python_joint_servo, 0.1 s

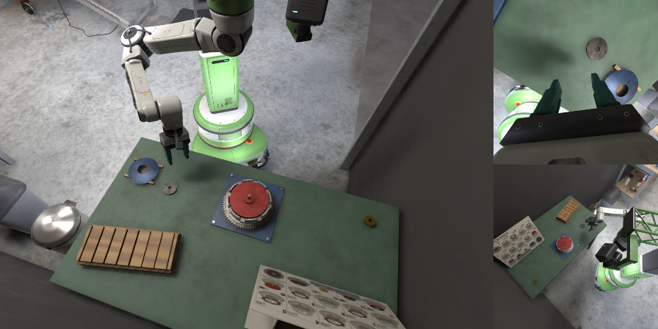R joints 122 77 -103 129 -117 77 -10, 541 -275 97, 22 -12 -97, 31 -93 18, 57. Torso joints 455. Base. Camera 1136 -158 970, -49 13 -86, 24 97 1
arm.servo_j([2.128, 1.347, -1.794, 2.244, -2.035, 1.337, -0.166])
arm.gripper.move(0.057)
torso.move(0.455)
base.move(0.000, 0.000, 0.000)

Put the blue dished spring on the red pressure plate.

arm.servo_j([2.174, 1.425, -1.810, 2.121, -1.974, 1.286, -0.410])
